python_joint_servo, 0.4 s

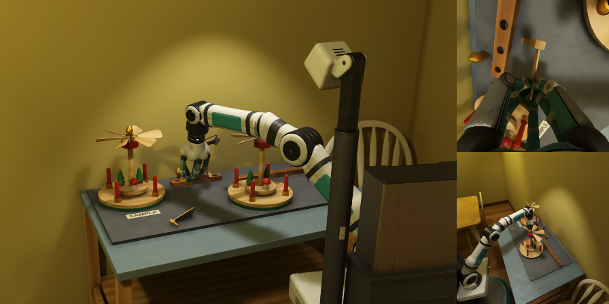R joints -37 43 49 -5 76 -120, 649 424 81, 20 6 -98, -91 39 -17, 8, tips 0 -15 144, 8 -3 147, -1 4 148, -9 14 143, -10 -5 146. Torso joints 384. Base. Camera -1068 668 772, 92 -20 -33, -21 -98 2
arm.servo_j([-0.649, 0.745, 0.863, -0.079, 1.335, -2.090])
arm.gripper.move(0.008)
arm.move_thumb(0.000, -0.015, 0.144)
arm.move_index(0.008, -0.003, 0.147)
arm.move_middle(-0.001, 0.004, 0.148)
arm.move_ring(-0.009, 0.014, 0.143)
arm.move_little(-0.010, -0.005, 0.146)
torso.move(0.384)
base.move(0.000, 0.000, 0.000)

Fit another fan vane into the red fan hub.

arm.servo_j([-0.600, 0.676, 0.942, 0.002, 1.074, -1.880])
arm.gripper.move(0.007)
arm.move_thumb(0.000, -0.012, 0.142)
arm.move_index(-0.007, 0.002, 0.137)
arm.move_middle(-0.009, -0.012, 0.137)
arm.move_ring(-0.005, 0.008, 0.139)
arm.move_little(0.003, 0.006, 0.136)
